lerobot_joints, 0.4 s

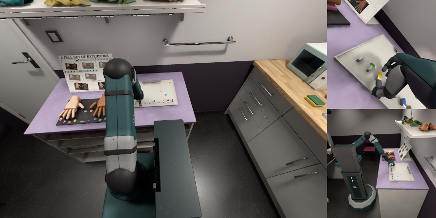R joints 90 47 105 -9 -5, 77 -586 18, -5 0 -100, 7 -100 0, 18, tips 17 24 106, 17 71 108, 6 43 74. Torso joints 656. Base. Head -94 52. Camera -65 97 781, -4 -62 -78, -100 7 0
{"j1.pos": 89.5, "j2.pos": 47.2, "j3.pos": 104.9, "j4.pos": -9.1, "j5.pos": -4.8, "grip.pos": 19, "thumb_x.pos": 17.2, "thumb_y.pos": 23.9, "thumb_z.pos": 106.4, "index_x.pos": 17.0, "index_y.pos": 70.8, "index_z.pos": 107.8, "middle_x.pos": 6.3, "middle_y.pos": 43.3, "middle_z.pos": 74.0, "t1.pos": 656.0, "forward.pos": 0.0, "left.pos": 0.0, "turn_left.pos": 0.0, "pan.pos": -93.8, "tilt.pos": 51.7}

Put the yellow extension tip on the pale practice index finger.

{"j1.pos": 89.6, "j2.pos": 47.3, "j3.pos": 104.8, "j4.pos": -9.2, "j5.pos": -4.8, "grip.pos": 11, "thumb_x.pos": 17.2, "thumb_y.pos": 28.9, "thumb_z.pos": 106.3, "index_x.pos": 17.0, "index_y.pos": 65.8, "index_z.pos": 107.8, "middle_x.pos": 6.3, "middle_y.pos": 43.4, "middle_z.pos": 73.8, "t1.pos": 656.0, "forward.pos": -0.1, "left.pos": 0.0, "turn_left.pos": 0.0, "pan.pos": -93.7, "tilt.pos": 51.7}
